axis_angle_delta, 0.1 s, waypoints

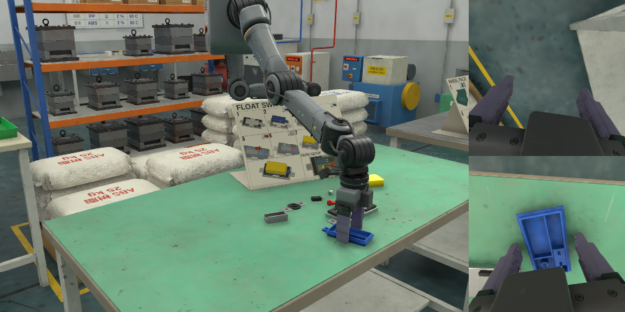R 207 -814 19, 0 1 -100, -70 -72 0, 78. L 437 256 7, 5 0 -100, 0 -100 0, 94. Base. Camera -194 -1749 522, 11 95 -29, 99 -12 -1

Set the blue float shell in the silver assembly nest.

right position: 0.0 0.0 -0.3; rotation: -0.70 -0.71 -0.13 0.1; gripper: 5.0
left position: 0.0 -0.1 0.0
base: 0.0 0.0 0.0
